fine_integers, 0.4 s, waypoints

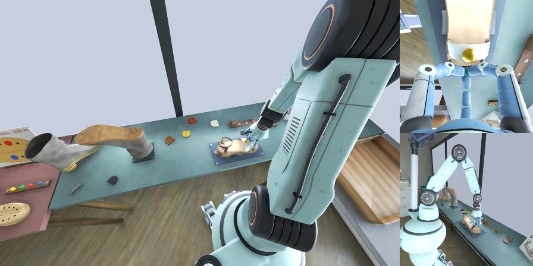R 268 -227 70, 1 0 -100, 77 -64 1, 9, tips 0 -13 133, 11 6 133, -11 7 133. Base. Camera 37 183 717, 51 -21 -84, -38 -93 0
26813,-22666,6974,28355,13390,133,934,0,-1259,13290,1092,614,13307,-1099,671,13275,0,0,0

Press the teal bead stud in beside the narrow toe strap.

26813,-22666,6574,28456,13439,-29,2103,0,-2134,13363,1796,1022,13324,-1762,1027,13300,13,76,0
